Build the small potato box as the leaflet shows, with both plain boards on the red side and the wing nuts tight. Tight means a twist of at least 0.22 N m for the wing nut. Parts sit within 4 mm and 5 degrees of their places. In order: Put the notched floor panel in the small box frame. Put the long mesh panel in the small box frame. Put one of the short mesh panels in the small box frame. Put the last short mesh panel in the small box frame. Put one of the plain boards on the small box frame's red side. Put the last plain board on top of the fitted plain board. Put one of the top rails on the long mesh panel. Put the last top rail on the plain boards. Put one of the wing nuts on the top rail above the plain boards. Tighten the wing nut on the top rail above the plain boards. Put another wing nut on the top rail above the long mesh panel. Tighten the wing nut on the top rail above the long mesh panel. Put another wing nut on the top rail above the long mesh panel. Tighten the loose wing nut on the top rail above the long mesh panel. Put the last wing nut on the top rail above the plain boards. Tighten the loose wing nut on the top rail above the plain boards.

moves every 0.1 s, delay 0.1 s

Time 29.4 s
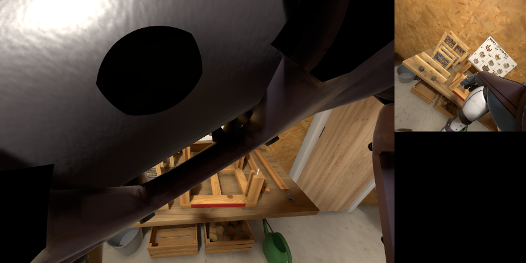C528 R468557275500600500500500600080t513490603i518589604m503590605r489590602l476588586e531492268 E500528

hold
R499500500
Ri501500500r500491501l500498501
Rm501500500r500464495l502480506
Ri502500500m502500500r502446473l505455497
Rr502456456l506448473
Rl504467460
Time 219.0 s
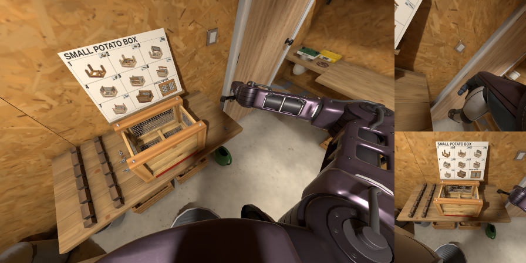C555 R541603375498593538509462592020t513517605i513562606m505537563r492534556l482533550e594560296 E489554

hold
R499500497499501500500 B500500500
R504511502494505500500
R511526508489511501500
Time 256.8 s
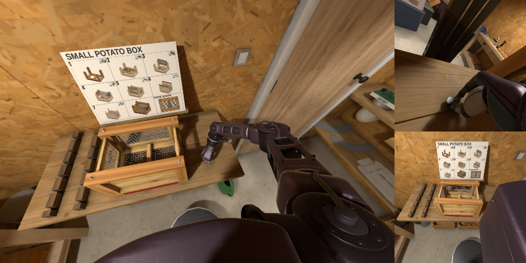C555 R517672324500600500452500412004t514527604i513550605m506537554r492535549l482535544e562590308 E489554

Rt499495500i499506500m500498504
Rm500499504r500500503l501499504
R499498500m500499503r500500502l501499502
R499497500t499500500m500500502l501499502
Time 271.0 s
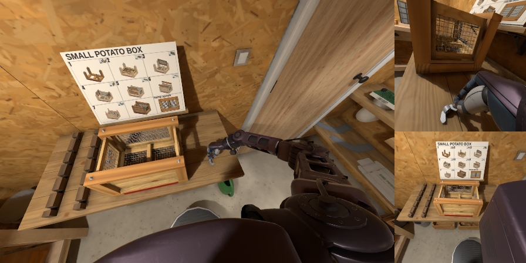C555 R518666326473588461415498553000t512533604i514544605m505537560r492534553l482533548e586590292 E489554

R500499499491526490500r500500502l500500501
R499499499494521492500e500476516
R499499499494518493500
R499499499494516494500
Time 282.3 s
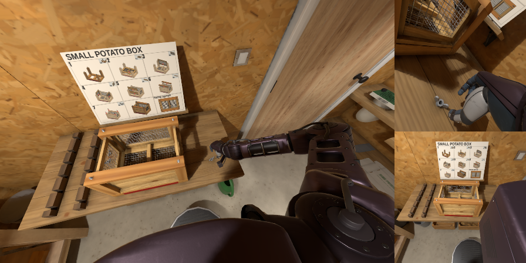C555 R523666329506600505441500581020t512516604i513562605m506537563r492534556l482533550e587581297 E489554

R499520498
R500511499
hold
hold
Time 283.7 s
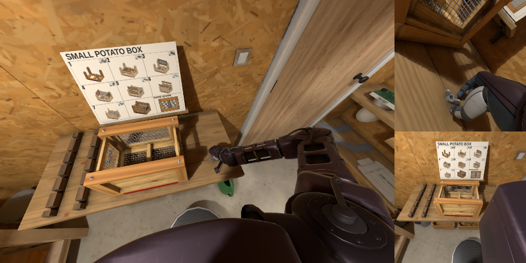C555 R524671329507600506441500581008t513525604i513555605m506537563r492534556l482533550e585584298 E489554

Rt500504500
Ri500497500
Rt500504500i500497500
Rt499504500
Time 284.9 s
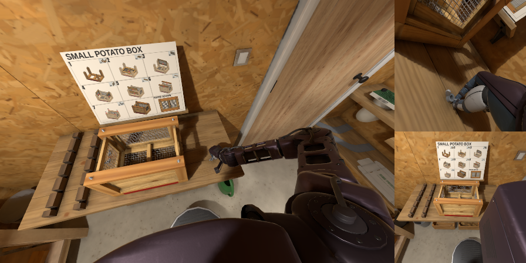C555 R524671329507600506441500581000t512534605i513548605m506537563r492534556l482533550e585584298 E489554

Rt502512495i502489496
R499498499m500500497l500500498
R498488499t501511496m500500497r500500498l501500498
R497477499r500500498
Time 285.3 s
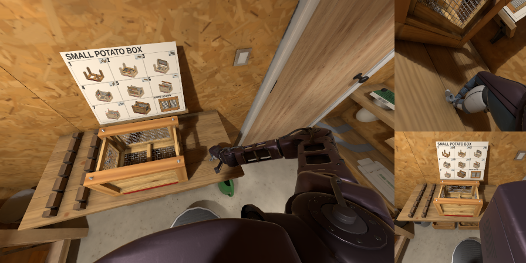C555 R523670328507600506441500581000t513536604i514548605m506537559r492534553l482533548e585582298 E489554

R497476498500501499500m500500497r500500498l500500498
R498481498
R499490499i502489496m500500497r500500498l500500498
hold
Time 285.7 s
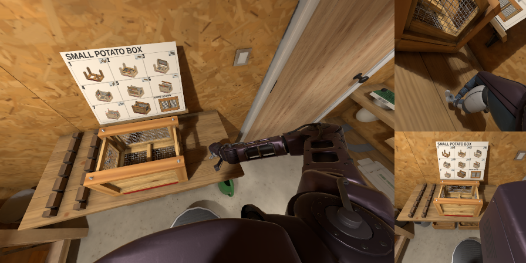C555 R523661328508600506442500581000t512536604i514547605m506537556r492533551l482533546e588578298 E489554

Rm500500498r500500498l500501498
hold
hold
Rt502510496m500501499r499501499l500501499
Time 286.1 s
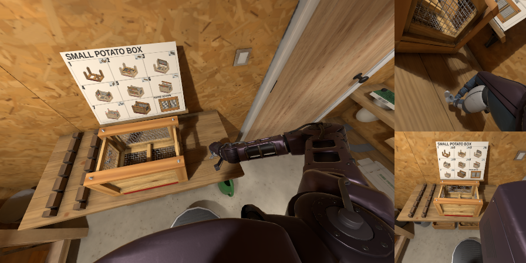C555 R523661328508600506442500581000t512536604i515547605m506537554r492533549l482534544e588578298 E489554

R498499500
hold
hold
Rr500501499
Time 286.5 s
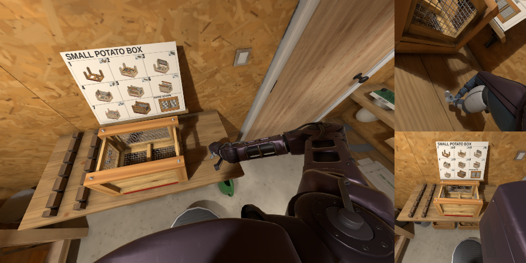C555 R522661328508600506442500581000t512536604i515547605m506538553r491535547l482535543e587578298 E489554

R499499499
hold
R497492500499500499500
R494478500496501499500e499484508
R490464501493503498500e497474513
R486451502491503496500e495467516
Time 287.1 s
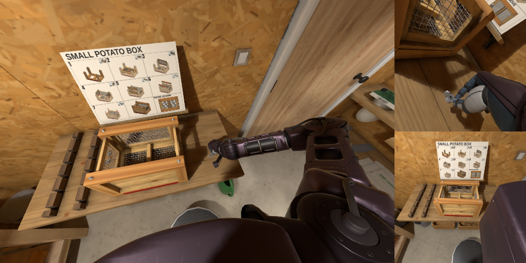C555 R520650329510599498444507583000t512536604i515547605m506538553r491535547l482535543e587572301 E489554

R483443502490502496500e493464516
R482443502490499498500e492461514
R479443504491492501500t503511496r500501500e494462510
R477445506493483505500e498465505
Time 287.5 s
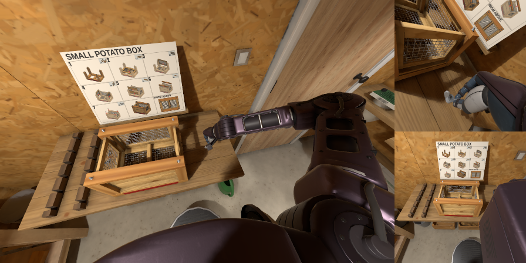C555 R513628329512598487441518579000t513536604i515547605m506538553r491535547l482535543e584556307 E489554

R476453507496475510500
R477463508499469514500
R480472508501468515500
R483478508502472514500
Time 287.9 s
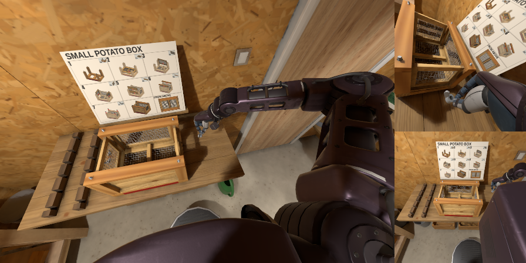C555 R503610333499599488409504541000t513536604i515547605m506538553r492536547l482535543e584547307 E489554

R486483507502479512500
R490489505501486508500
R494494502501491505500
hold
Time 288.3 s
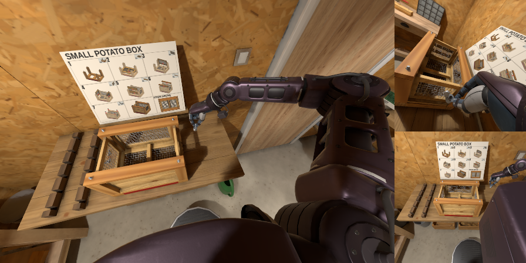C555 R499606335491599488403494524000t513536604i515547605m506538553r492536547l482535543e584550308 E489554

R499499499
R499499499500500500500
hold
hold
B496501500
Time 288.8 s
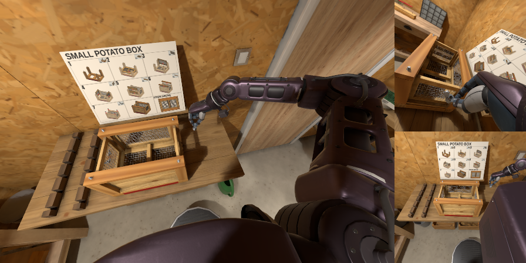C555 R499605335490599488403493523000t513536604i515547605m506538553r492536547l482535543e584550308 E489554

B485503502
B470506504
Rt504510496 B458509505
B449510506
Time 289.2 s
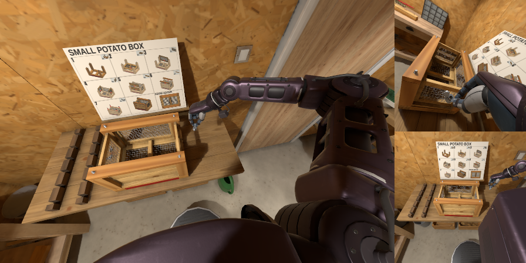C555 R499605334490599488403493523000t513536604i515547605m506538553r492536547l482535543e584550309 E489554

B446511506
B447511506
B455509505
B467506504
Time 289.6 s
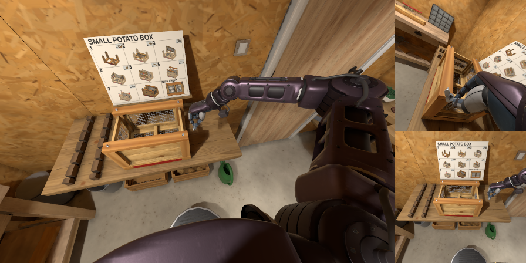C554 R499605336490599489403493523000t514536604i515547605m506538553r492536547l482535543e584550309 E489554

B481504502
hold
hold
hold
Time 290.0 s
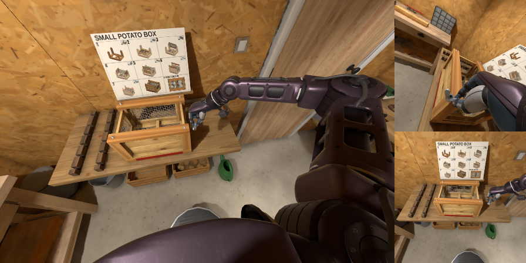C555 R499606335490599488403493523000t514536604i515547605m506538553r492536547l482535543e584550307 E489554

hold
hold
hold
Rt501510496
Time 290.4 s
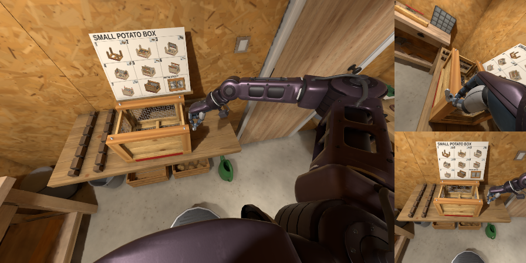C555 R499605335490599488403493523000t514536604i515547605m506538553r492536547l482535543e584550308 E489554

hold
hold
hold
R494499500502492500500
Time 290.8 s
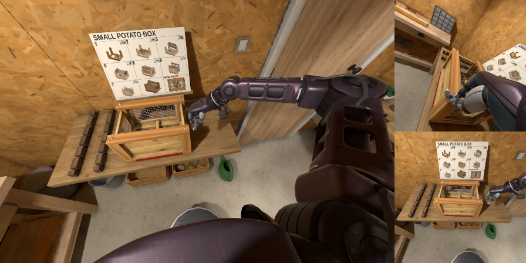C555 R499605335490599488403493523000t514536604i515547605m506538553r492536547l482535543e584550308 E489554

R488499503505483500500
R482499506507475500500
R478498509509469499500
R477498509510465499500
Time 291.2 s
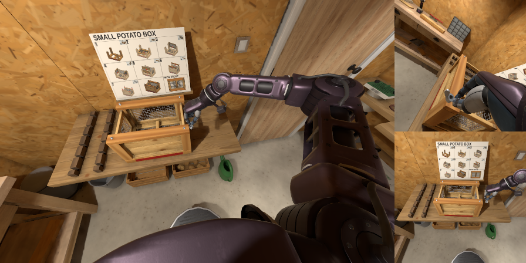C555 R492605339494600495401493487000t514536604i515547605m506538553r492536547l482535543e574554313 E489554

R477499508510465500500e461505517
R480499507509469500500e463502514
R484500505507475500500e469501510
R489507503505483500500e478504506
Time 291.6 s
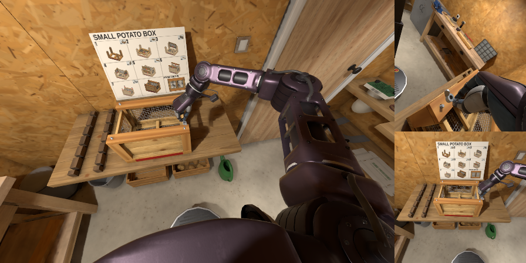C555 R484605342494600505418498443000t514536604i515547605m506538553r492536547l482535543e559555319 E489554

R494512501503491500500e487507503
R498509500502497499500e496506500
Re499502500
hold
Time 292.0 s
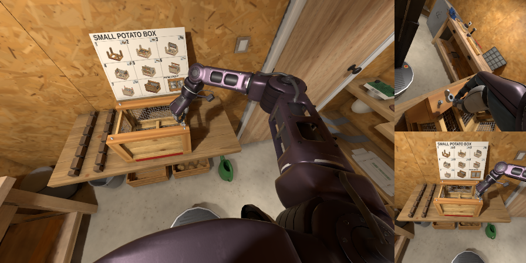C555 R483609343494600507422500437000t514536604i515547605m506538553r492536547l482535543e556558320 E489554

R499499498500500500500
R499500498
R501504500496500501500
R503509502493500502500
R503511502492500502500
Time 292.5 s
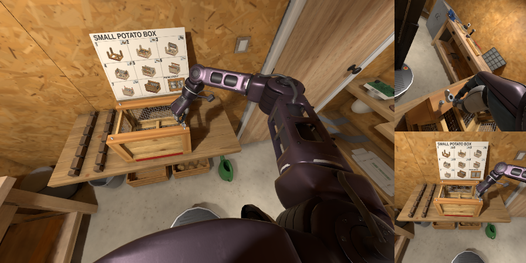C555 R484611344492600500423494437000t514536604i515547605m506538553r492536547l482535543e555560320 E489554

R502510501492500502500
R501505500
hold
R499499499500500500500
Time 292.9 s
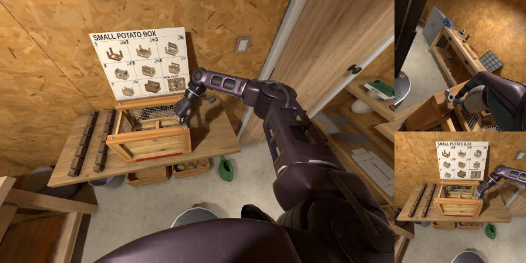C555 R484613344490599495423489437000t514536604i515547605m506538553r492536547l482535543e553563320 E489554

R499499499i501488495
hold
hold
hold
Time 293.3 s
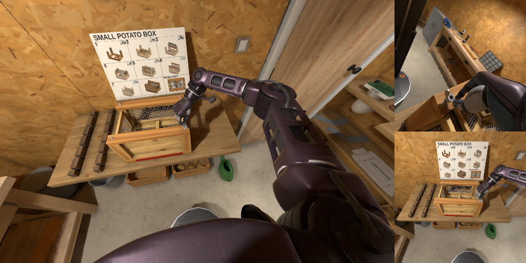C555 R484613344490599494423489437000t513536604i514547605m506538553r492536547l482535543e553563320 E489554

hold
R500499498
hold
hold
hold
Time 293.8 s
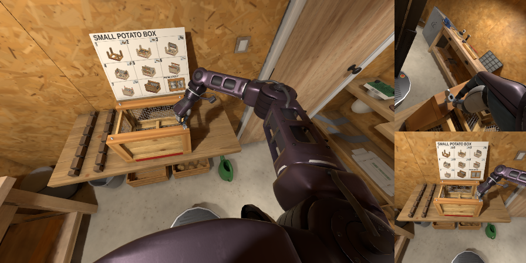C555 R485613344490599494423489437000t513536604i514547605m506538553r492536547l482535543e553563320 E489554

R499500499
R499501499
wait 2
R498501498
hold
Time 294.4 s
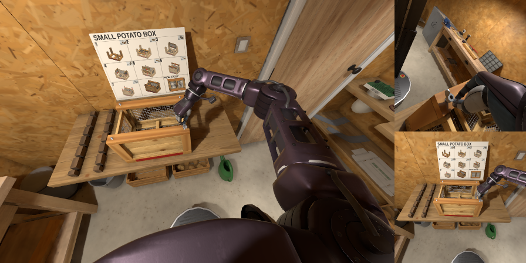C555 R485614344490599494423489437000t513536604i514547605m506538553r492536547l482535543e553563320 E489554

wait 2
R499500499
R498500499
R498500499
R498501499
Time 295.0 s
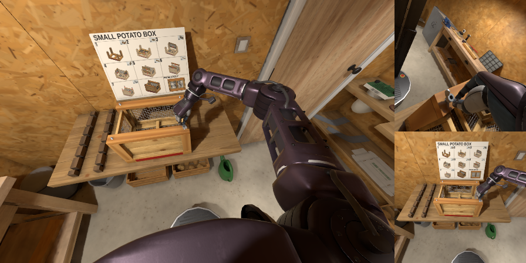C555 R484614344490599494423489437000t513536604i514547605m506538553r492536547l482535543e553564320 E489554

hold
hold
R499500498
R499501498
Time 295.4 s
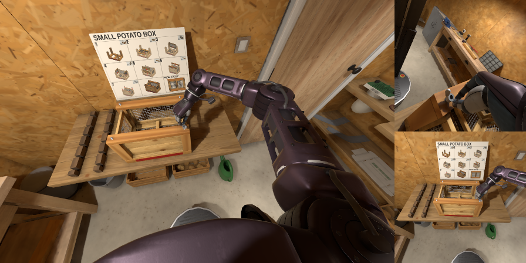C555 R484615344490599494423489437000t513535604i514547605m506538553r492536547l482535543e552564320 E489554

hold
hold
hold
hold
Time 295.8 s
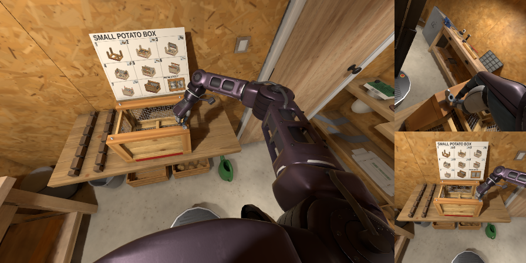C555 R484615344490599494423489437000t513535604i514547605m506538553r492536547l482535543e552564320 E489554

R499500499
hold
R499501499
hold
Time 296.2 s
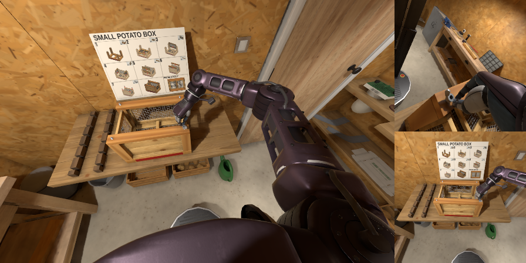C555 R484615344490599494423489437000t513535604i514547605m506538553r492536547l482535543e552564320 E489554

R499499499t501510497
hold
hold
hold
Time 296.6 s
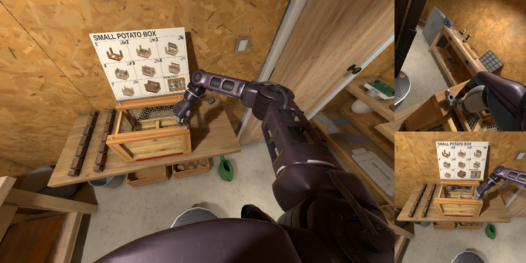C555 R484615344490599494423489437000t513535605i514547605m506538553r492536547l482535543e552564320 E489554

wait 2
Rt501511496i502489496
Rt500506498i501495499m500499502
Rt500490502i499511503m499497515r500500501
Rt499472502i500527502m498514541r500498502l500500501
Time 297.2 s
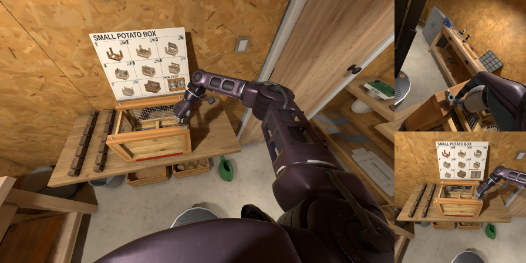C555 R484615344490599494423489437000t513534605i514549606m506536557r492536547l482535543e552564320 E489554

Rt498463501i503536500m498542549r500498505l500500503
Rt501470499i504526498m500553535r500499507l501497505
R499500498t501476496i505518496l501498505
Ri504509498m502519501
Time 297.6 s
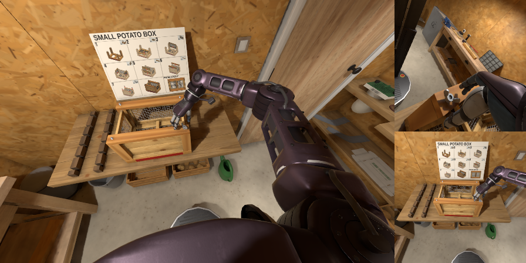C555 R484615344490599494423489437073t513497605i517583606m504583606r492534554l482533548e552564320 E489554

Rt500492498i503505499m501507499
Rr500500501l500500501
Ri501500500l500500501
R500499494501500498500t500509501i500492501m500491500
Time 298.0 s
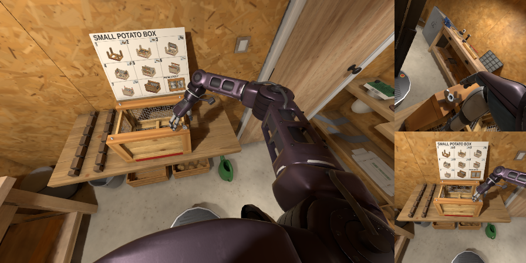C555 R484615344490599494423489437080t513489603i520588605m505590605r492534556l482533549e552564320 E489554

R503498481504500493500t500503501i500497501m500498501
R502497474506500491500t500509502i500496501m500494500r500500498l500500499
R497498479t500505500i500501499m500495500r500499500l500500501
R492500487501499498500t500504500i500500499m500496500
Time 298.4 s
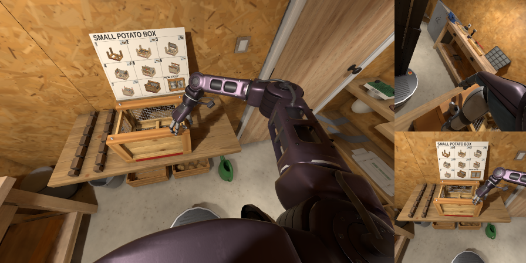C555 R484615336499600500422500437071t513498605i520580607m505583605r492534555l482533549e556561320 E489554

R491501491t500502499i500502498m500495500r500500501l500500501
R493500492m500497500
R495500492i500504498
R496499492i500504498
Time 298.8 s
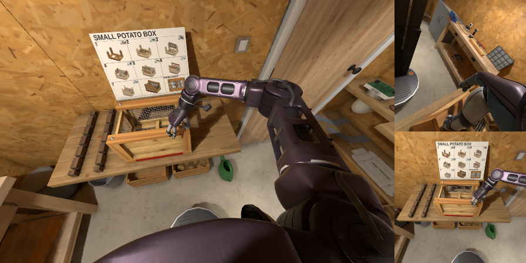C555 R482615333500600500423500436067t513499604i520579607m505578605r492534556l482533550e556561319 E489554

R495499492t500506501i500506499m500498500r500500499l500500499
R493500494t501512501i500504499m500496500r500500498l500500498
R491500495t501517501i500501500m500494500r500500497l501500498
R490499496i500498501l501500498
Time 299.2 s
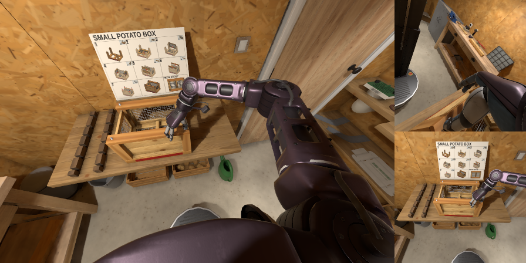C555 R479615331500600500423500436060t513505605i519583606m505574605r492534553l482533549e554561320 E489554

R490499498t500498500i500500499m500504500r500500502l500500501
R490500500t499492499i500496499r500500502
R492500503t498489499e494498501
R494500505t496491499e492497502
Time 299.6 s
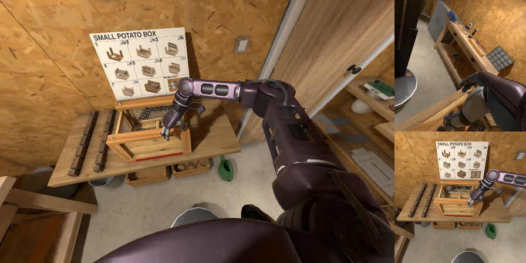C555 R476615332500600500423500437064t516502605i519578606m505578605r492534555l482533550e551561321 E489554

R495500506
R495500507t495495499
R497500508500500500500t494495499
R499500508
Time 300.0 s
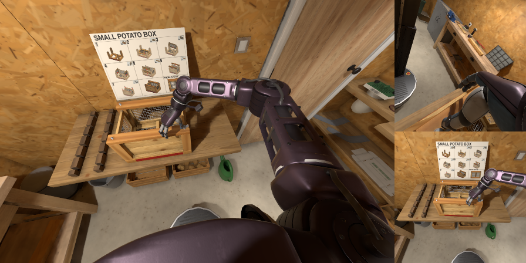C555 R475615334500600500422500437065t516500605i519578606m505578605r492534555l482533550e548561321 E489554

R500500509t492495499
R502500509t492494498
R504500507t493494498
R506500506
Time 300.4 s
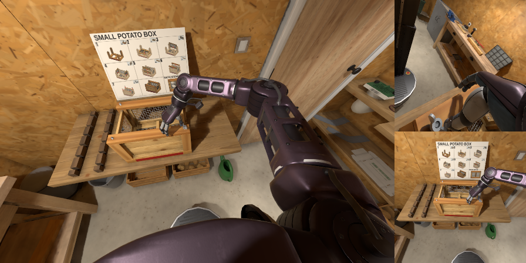C555 R476615337500600500422500437064t510501604i519578606m505578605r492534555l482533550e548561321 E489554

R507500504t498494498
R507500502t500494499
R507500500t502495499
R508500498t503497500
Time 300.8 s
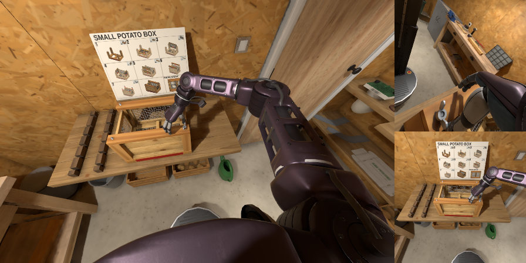C555 R479615339500600500423500437067t507498603i519578606m505578605r492534555l482533550e550562321 E489554

R508499496t505498500
R506499495t506499500
R505500494
R504500492t506500501
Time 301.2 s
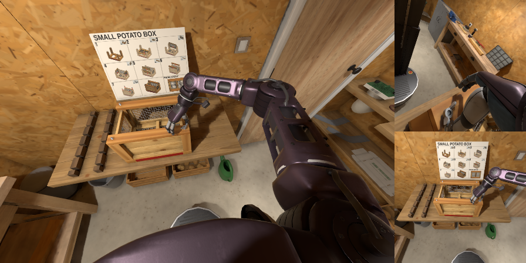C555 R482615337500600500423500436068t510498603i519578606m505578605r492534555l482533550e553562320 E489554

R503499491t506501501
R502499491t506502501
R500500491
R498500491t505502500
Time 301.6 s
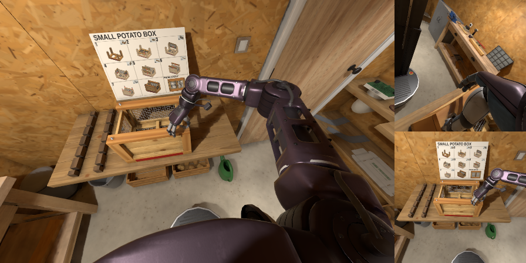C555 R483615334500600500423500436067t512498604i519578606m505578605r492534555l482533550e555562319 E489554

R496500491t505503501
R494499491e498498501
R493499492t504504501e498496501
R492499494t503506501
